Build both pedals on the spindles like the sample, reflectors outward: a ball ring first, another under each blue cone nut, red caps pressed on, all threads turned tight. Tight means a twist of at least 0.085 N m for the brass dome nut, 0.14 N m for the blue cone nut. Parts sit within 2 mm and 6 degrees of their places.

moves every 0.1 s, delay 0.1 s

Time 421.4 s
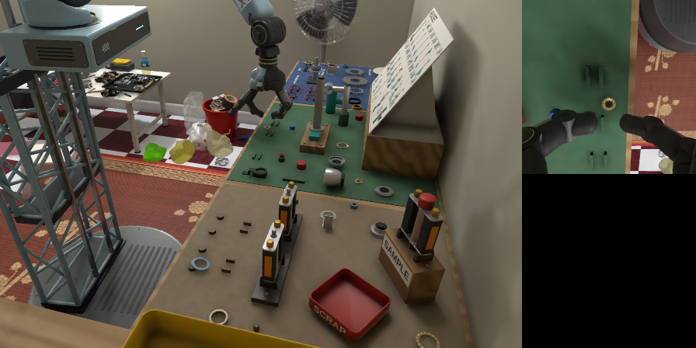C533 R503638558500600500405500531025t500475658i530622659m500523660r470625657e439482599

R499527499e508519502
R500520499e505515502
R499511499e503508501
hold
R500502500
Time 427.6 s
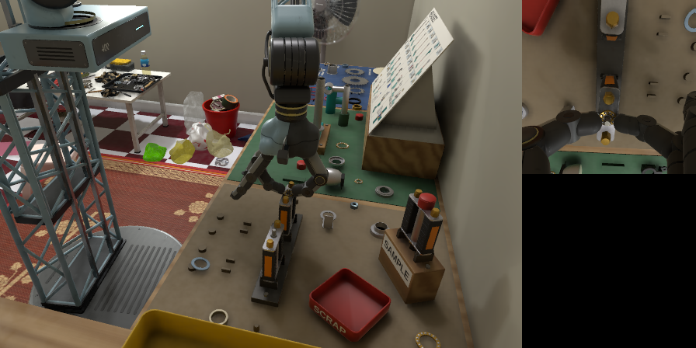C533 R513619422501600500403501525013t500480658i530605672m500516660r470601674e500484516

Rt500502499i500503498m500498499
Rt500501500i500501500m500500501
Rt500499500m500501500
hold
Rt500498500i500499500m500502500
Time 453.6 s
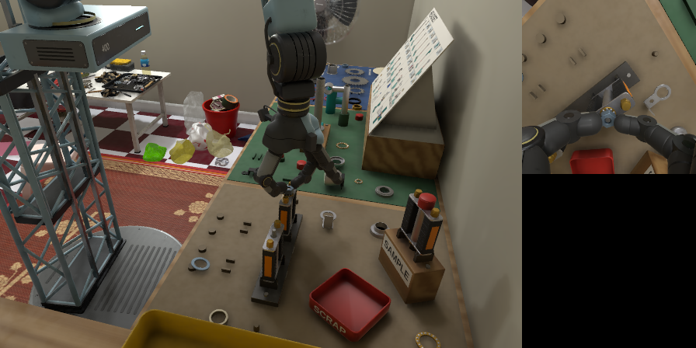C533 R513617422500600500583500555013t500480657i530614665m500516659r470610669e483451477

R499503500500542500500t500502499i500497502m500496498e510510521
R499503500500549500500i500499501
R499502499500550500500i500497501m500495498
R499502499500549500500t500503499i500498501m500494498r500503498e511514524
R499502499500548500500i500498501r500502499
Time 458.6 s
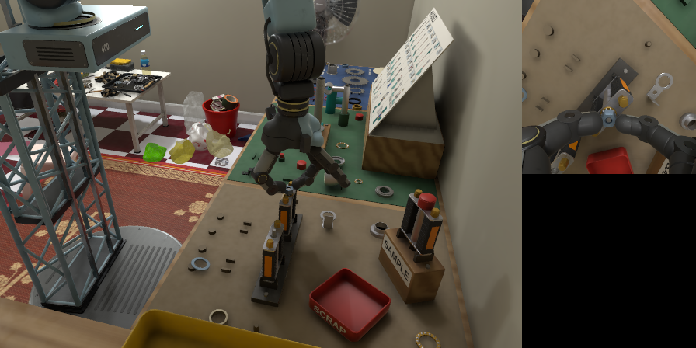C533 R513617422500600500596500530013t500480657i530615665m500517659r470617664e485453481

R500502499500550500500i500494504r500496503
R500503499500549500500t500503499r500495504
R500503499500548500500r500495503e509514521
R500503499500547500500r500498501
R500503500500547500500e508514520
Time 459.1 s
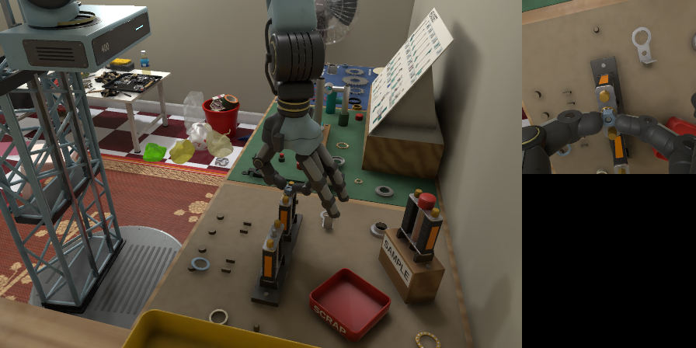C533 R513617422500600500583500445013t500481658i530608669m500517659r470609669e491459492

R499503499500546500500r500499500
R499503499500532500500t500502499m500498499r500499501e505509513
R500503500500498500500t500501500m500499500
R500503500500468500500t500499500m500501500e496492490
R500502500500455500500
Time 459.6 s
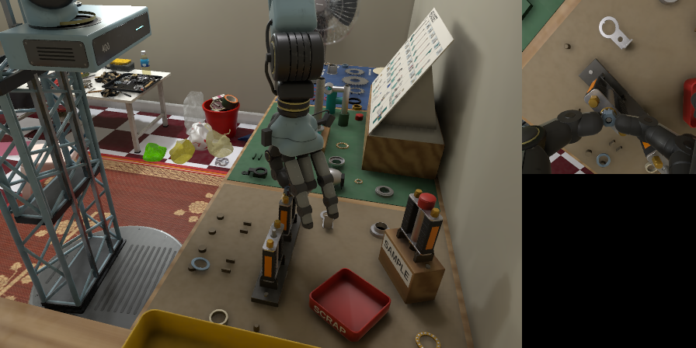C533 R513617422500600500556500417013t500481657i530608669m500517659r470609669e493464498

R500502500500453500500t500498500m500502500e492487482
R500502500500453500500t500498500
R499502499500453500500t500497500m500503500e491487480
R500501500500452500500t500497500
R500501501500451500500t500501500i500516488m500497501r500516487
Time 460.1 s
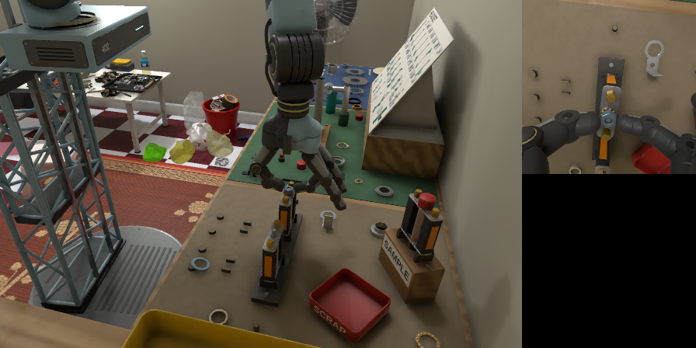C533 R513617422500600500598500480018t500478658i530608669m500519659r470609669e489457489

R500500500500450500500t500501500e489487478
R499501500500455500500
R500501500500474500500m500499500
R499501500500497500500t500502499i500499500m500497498r500500501
R500501500500523500500t500504499i500493506m500495497r500496504
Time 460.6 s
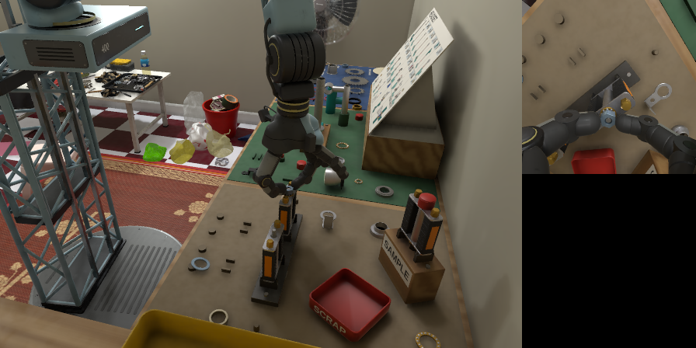C533 R513617422500600500584500554016t500478657i530624658m500517660r470624657e484452478

R500502500500542500500t500505498i500492506m500493496r500493506e510510523
R500502500500549500500t500502499i500492506m500497498r500493506
R500502500500549500500t500502500i500492506m500496499r500492506
R499502499500549500500i500493505r500492506e510514523
R499502499500548500500i500494504
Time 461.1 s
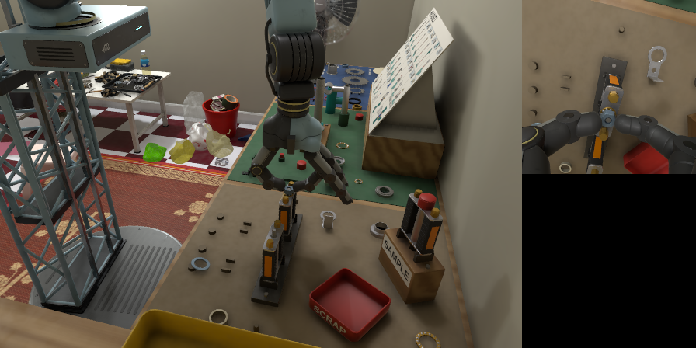C533 R513617422500600500600500491014t500480657i530614665m500517659r470617664e488456487

R499502500500547500500i500495503r500495503e509515521
R499502500500547500500
R499502500500546500500t500502499i500499501r500497502e508514518
R499502500500539500500m500497499r500499501
R500502500500508500500t500501500m500499500r500501500
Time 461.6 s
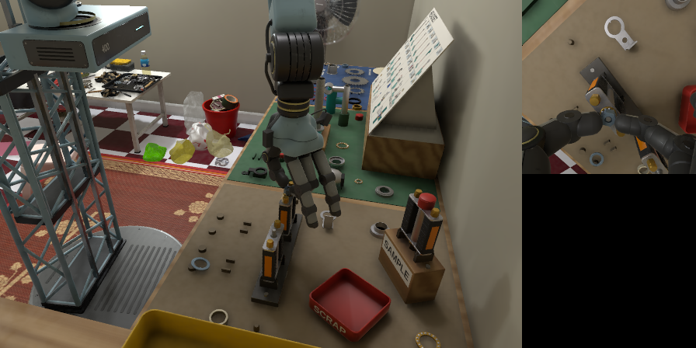C533 R513617422500600500551500414013t500480657i530608669m500517660r470609669e493464498

R500502500500475500500t500499500m500501500r500501499e496493492
R500502500500458500500
R500502500500454500500t500498500e492487483
R500501500500453500500t500498500i500500499m500501500
R500502500500453500500t500497500m500503500e492486481
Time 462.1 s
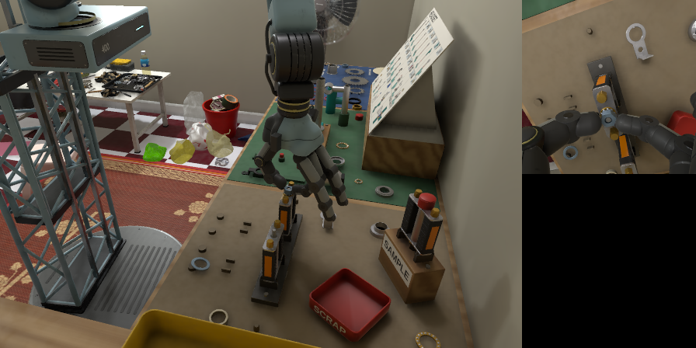C533 R513617422500600500587500450016t500479657i530608670m500518660r470609668e491461494

R500501501500452500500
R500501501500451500500t500503500i500518487m500498500r500515489e490487480
R500501500500451500500t500506500m500496500
R500501500500452500500i500514490
R500500500500466500500t500500501m500499500
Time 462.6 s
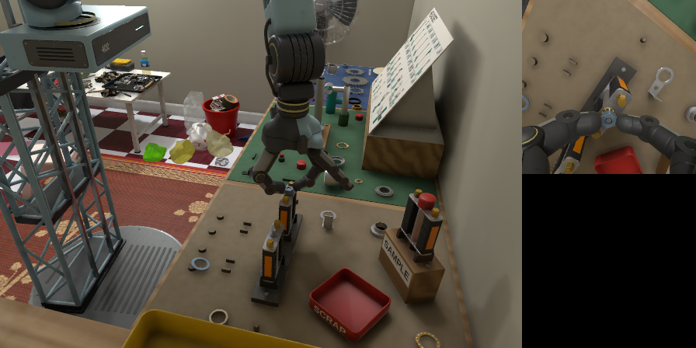C533 R513617422500600500593500537015t500480658i530622659m500518660r470622659e486454483

Rt500501499i500498501m500497498r500500499
R500502501500498500500i500495504m500496498r500496503
R500502501t500502499i500493506m500495498r500494505
R500501500500502500500t500503499i500492506r500492506
R500502500500517500500i500492506r500492506e506505512
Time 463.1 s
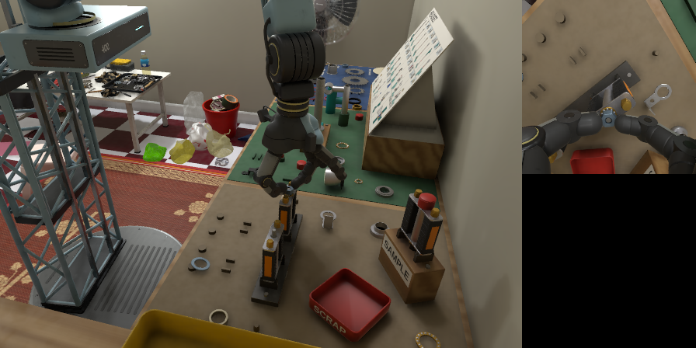C533 R513617422500600500583500556013t500480657i530620661m500517659r470620661e484452478

R500502500500536500500i500493505r500492506
R500503500500548500500i500493504r500493505
R500503500500550500500e511514524
R500503500501550500500
R499503500500549500500e510515523
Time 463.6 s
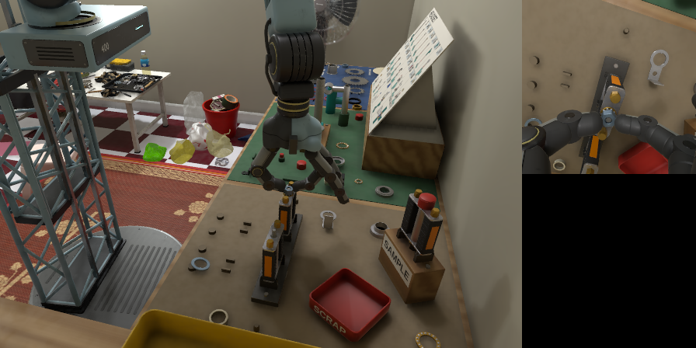C533 R513617422500600500600500498013t500481657i530609668m500517659r470610668e488456487

R499503499500548500500
R499502499500547500500e509515521
R499502499500546500500
R499503500500545500500i500500501
R499503500500523500500t500501500m500498500
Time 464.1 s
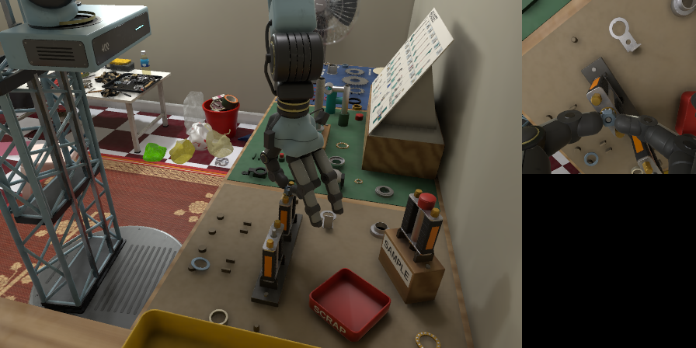C533 R513617422500600500557500418013t500481657i530608669m500517659r470609669e493464498

R499503500500487500500t500499500i500499500m500499500e499498498
R500503500500463500500i500499500m500501500
R500502500500455500500t500499500
R500502500500453500500t500498500m500502500e492486483
R500502500500453500500t500498500m500502500
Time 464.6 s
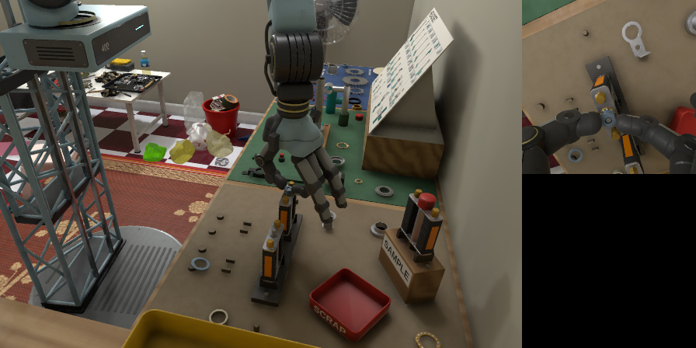C533 R513617422500600500578500437015t500480657i530607669m500518659r470609669e492462495

R500502501500453500500t500497500m500503500
R500501500500453500500t500501501i500512492m500502501r500513490e490486481
R499500500500453500500t500505501i500517488m500501501r500516488
R500500501500453500500i500515489
R500501500500458500500t500501500
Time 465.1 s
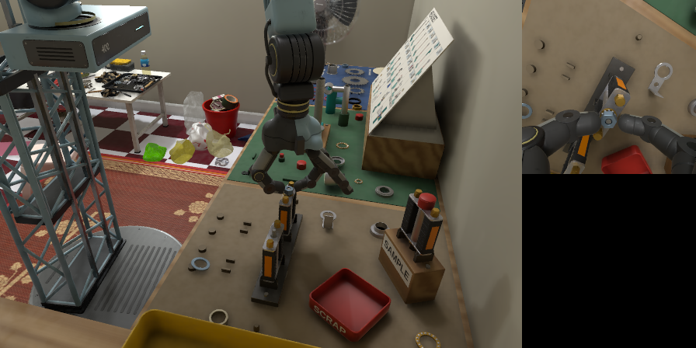C533 R513617422500600500598500519019t500479658i530617663m500521660r470618662e487455484

R501501500500477500500t500501499i500501499m500497499r500500499
R501502501500500500500t500502498i500494505m500495498r500496503e501501504
R500501501500524500500i500493506r500493506e507507517
R500501500500541500500t500503498i500492506m500496498r500493505
R501502500500548500500i500492506m500497499r500492506
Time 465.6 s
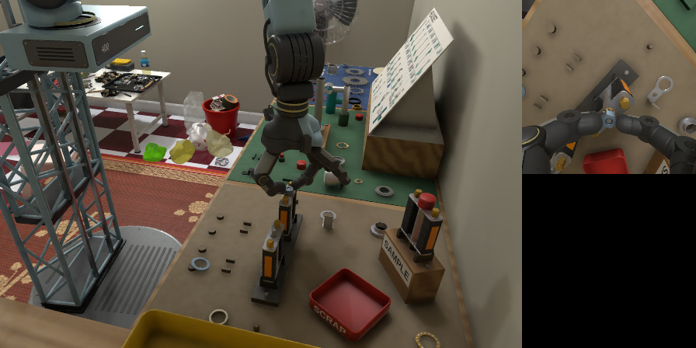C533 R513617422500600500594500535014t500480658i530619662m500518659r470620661e486453481

R501502499500548500500i500492506r500492506e510513523
R500502499500547500500i500493505r500494504
R500502499500547500500r500494504
R499502499500547500500e509514521
R499502499500547500500
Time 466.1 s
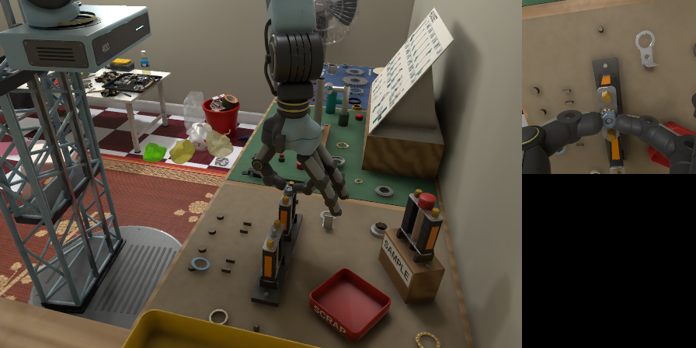C533 R513617422500600500591500458014t500481657i530609669m500518659r470610668e491460492

R499502499500546501500
R499502499500542500500t500502500e506513516
R499503499500512500500t500501500m500499500
R500503500500478500500t500500499m500501500
R500503500500459500500t500499500e494488486
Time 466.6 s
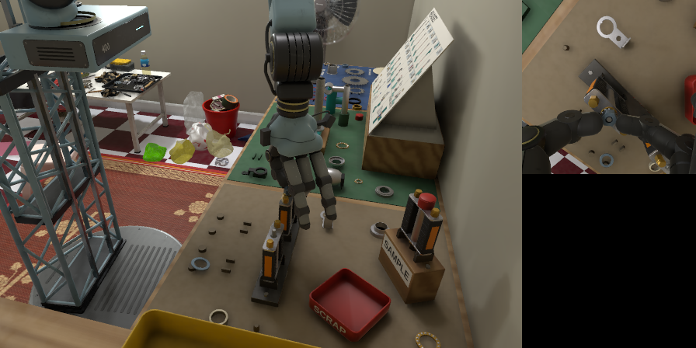C533 R513617422500600500546500411014t500481657i530608669m500518659r470608669e494466500

R500502500500454500500t500498500m500501500
R500501500500453500500m500502500e492486483
R500501500500453500500t500498500m500502500
R499501500500453500500t500498500
R500500500500453500500t500501501i500516488m500499501r500516488e490486481
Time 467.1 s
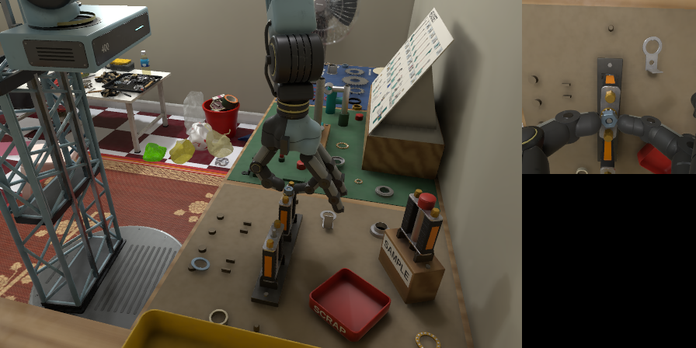C533 R513617422500600500598500481018t500479657i530608669m500520659r470608669e490459491

R500501500500453500500t500505501m500496501
R500501501500452500500t500505501
R500501500500463500500t500499500m500495500e491489483
R501501500500482500500t500500499i500501499m500498499r500501499
R501502501500495500500t500502498i500497502m500495497r500496503
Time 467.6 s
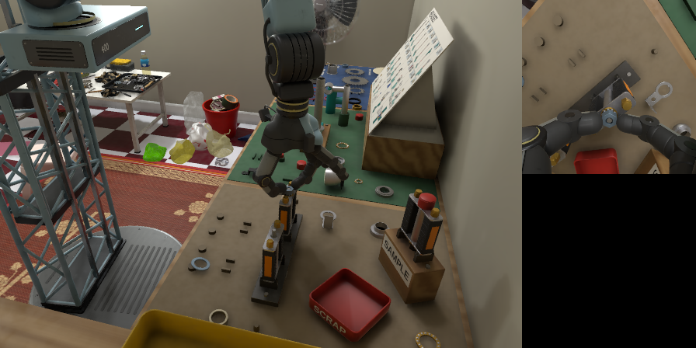C533 R513617422500600500584500555015t500480658i530624658m500518661r470624658e485452480

Ri500494505r500494505
Ri500492506m500497498r500494505
R500502500500512500500t500504499i500492506m500497499r500494505
R500502499500530500500i500492506r500493505e508508516
R500502499500544500500i500493505r500493505
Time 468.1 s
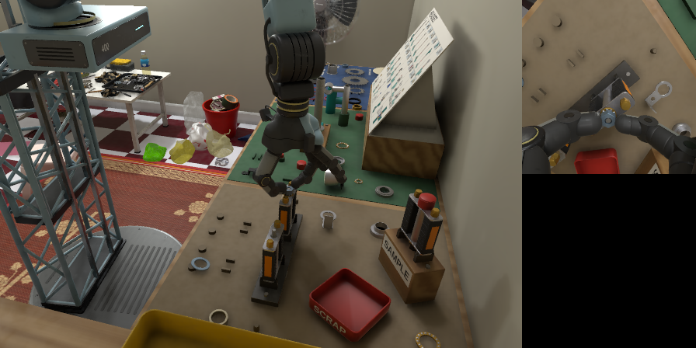C533 R513617422500600500589500546014t500480657i530615665m500517659r470616664e485452480

R500503499500548500500i500494504r500493505
R500503500500548500500e510514523
R500503500500548500500
R500503500500548500500e509515522
R500503499500547500500
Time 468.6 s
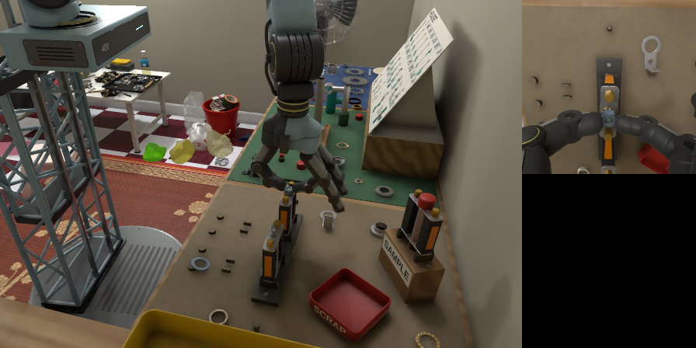C533 R513617422500600500593500463013t500481657i530608669m500517659r470609669e490459491

R500503499500546500500e508515519
R499503499500546500500
R499503500500538500500t500501499m500498499
R500503500500506500500t500501500m500499500e502504504
R500502500500473500500t500499500m500501500
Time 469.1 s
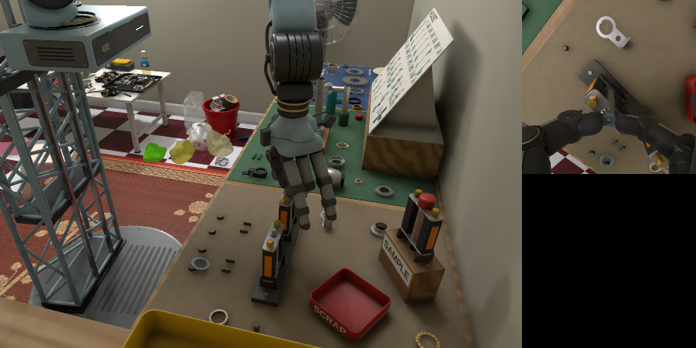C533 R513617422500600500544500410013t500481657i530608669m500517659r470608669e494466500

R500502500500458500500
R500502500500455500500t500498500m500501500e493487484
R500502500500455500500t500498500m500501500
R500502501500454500500t500497500m500502500
R500501499500454500500m500502500e491486481
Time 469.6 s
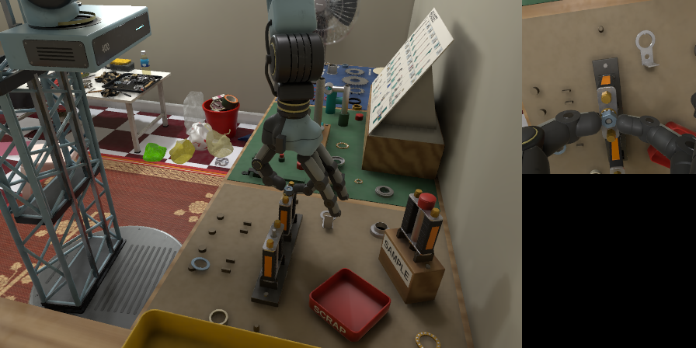C533 R513617422500600500594500466017t500479657i530608669m500519659r470608669e491461493

R500500500500453500500t500502501i500516488m500499501r500516488
R500501501500453500500t500505501m500497501e490487481
R500501500500453500500
R500501500500465500500t500499500m500496501
Rt500500499i500501499m500498499r500501499
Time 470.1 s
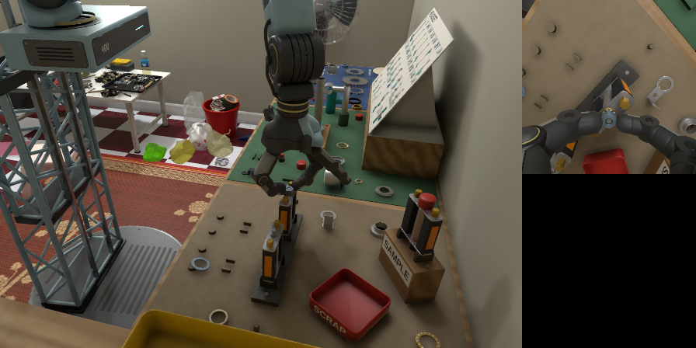C533 R513617422500600500587500549015t500480658i530623658m500518660r470623658e486454482

R500502500500510500500t500502498i500496504m500496497r500496503e503503507
R499502500500533500500i500493506r500493505
R500501500500545500500t500504499i500492506r500492506
R500501500500548500500m500496499r500493506e510513524
R500502499500547500500i500494504r500494504
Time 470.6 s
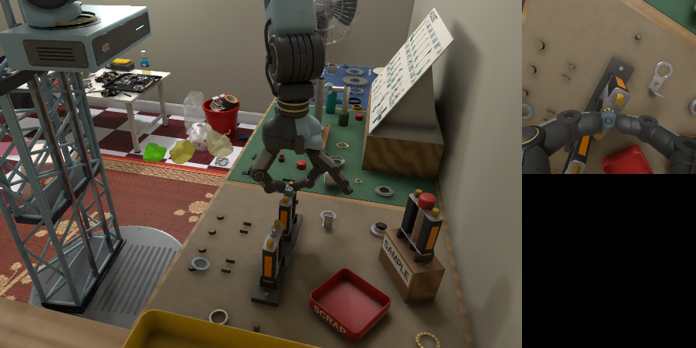C533 R513617422500600500598500518014t500480657i530618663m500517659r470618662e488455485

R500502499500546500500i500493505r500493505e509513521
R499502499500545500500i500493505m500495498r500494504
R499502499500545500500i500492505r500493504e508514519
R499502499500545500500
R499502500500545500500i500495503r500495503
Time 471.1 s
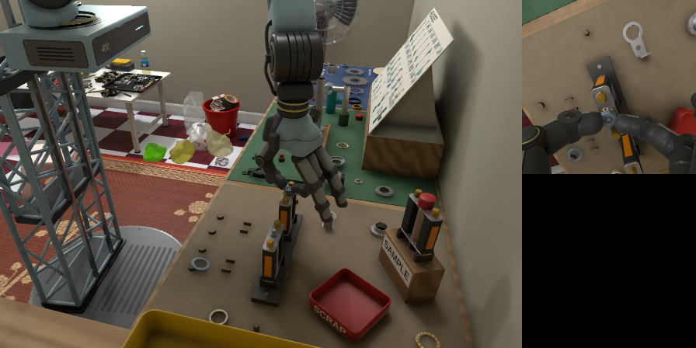C533 R513617422500600500579500438013t500481658i530608669m500517659r470608669e492462496

R499503500500534500500t500502499i500498501m500497499r500499501e505511513
R500503500500501500500t500501500i500501499m500499500r500502499
R500502500500470500500t500499500i500503498m500501500
R500502499500456500500e494487485
R500502500500453500500t500498500m500501500
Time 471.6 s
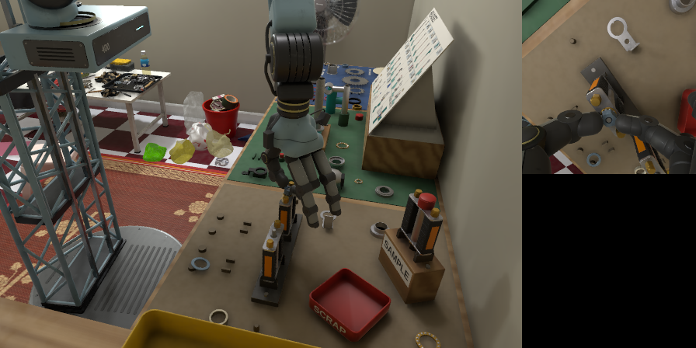C533 R513617422500600500567500426014t500480657i530606670m500518659r470606670e493465499

R500502501500454500500t500498500m500502500
R500501500500454500500t500497500m500503500e492487484
R499501499500454500500
R501501501500454500500t500503501i500518487m500498501r500518487
R500501500500453500500t500505501m500496501e489485479
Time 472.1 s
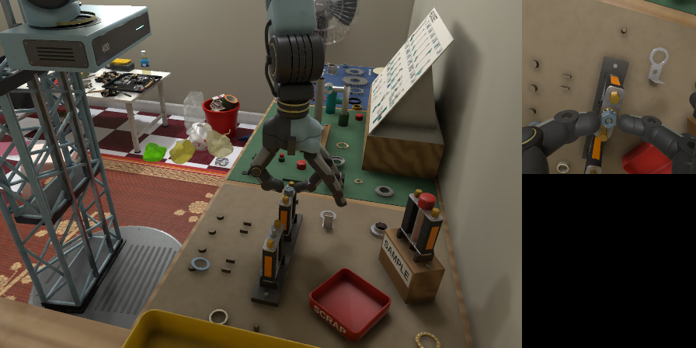C533 R513617422500600500600500502020t500477657i530607669m500521659r470607670e490458489

R500500500500453500500
R500501501500466500500t500500499m500499500
R500501500500485500500t500501498i500499500m500497498r500500499
R500502500500497500500t500502498i500494505m500496497r500497503e500500502
Ri500493506r500493506
